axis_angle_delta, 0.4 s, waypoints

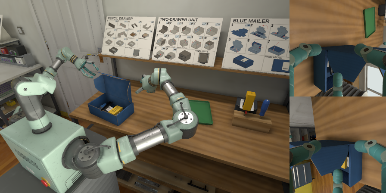R 584 -108 224, 38 68 -63, -51 -42 -75, 62, tips 0 -39 147, 34 20 147, -34 20 147. L 620 334 223, 29 -71 -64, 47 -48 75, 63, tips 0 40 147, 33 -20 147, -34 -20 147. Base. Camera -189 -592 738, 72 44 -53, 50 -87 -4

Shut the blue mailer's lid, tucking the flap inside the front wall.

right position: 0.5 3.6 -0.8; rotation: -0.12 0.16 -0.98 2.3; gripper: 6.2; thumb: 0.0 0.0 0.0; index: 0.0 0.0 0.0; middle: -0.1 0.1 0.0
left position: -0.5 -3.6 -1.0; rotation: -0.06 0.11 0.99 0.5; thumb: 0.0 0.0 -0.1; index: 0.0 0.0 0.0; middle: 0.0 -0.1 0.0
base: 0.0 0.0 0.0
